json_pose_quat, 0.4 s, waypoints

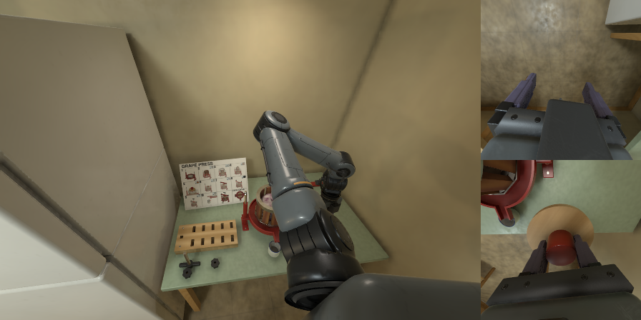R -168 -534 984, -5 12 -99, -93 -37 0, 51. L 350 160 851, 0 0 -100, 0 -100 0, 94. Base. Head -85 37. Camera 167 -87 1624, 6 -80 -60, -100 -8 0
{"right": {"position": [-0.168, -0.534, 0.984], "rotation": [0.035, -0.826, 0.561, 0.052], "gripper": 0.051}, "left": {"position": [0.350, 0.160, 0.851], "rotation": [0.001, -1.000, 0.000, 0.000], "gripper": 0.094}, "base": [0.000, 0.000, 0.000], "head": [-1.490, 0.646]}

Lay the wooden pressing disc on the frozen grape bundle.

{"right": {"position": [-0.045, -0.594, 1.039], "rotation": [0.055, -0.695, 0.716, 0.050], "gripper": 0.042}, "left": {"rotation": [0.000, -1.000, 0.000, 0.000]}, "head": [-1.489, 0.647]}
